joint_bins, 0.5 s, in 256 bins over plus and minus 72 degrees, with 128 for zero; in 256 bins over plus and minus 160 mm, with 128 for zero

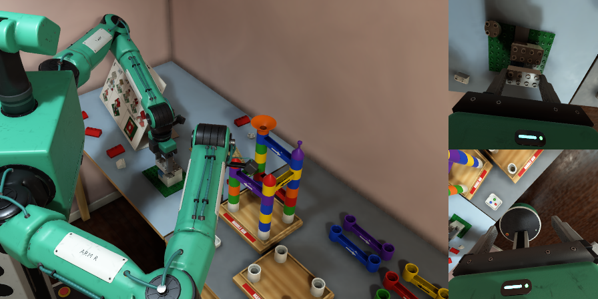R joints 96 39 -82 117 99 -98 79, 484 -130 368, 0 0 -100, 0 -100 0, 110. L joints 74 76 -109 134 61 -68 98, 346 336 94, 0 0 -100, 55 -83 0, 62. Torso joints 669. Base. Camera 436 -921 1234, 7 75 -65, 100 -8 2

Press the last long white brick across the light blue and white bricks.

128 128 128 128 128 128 128 255 128 128 128 128 128 128 128 121 128 128 128 128
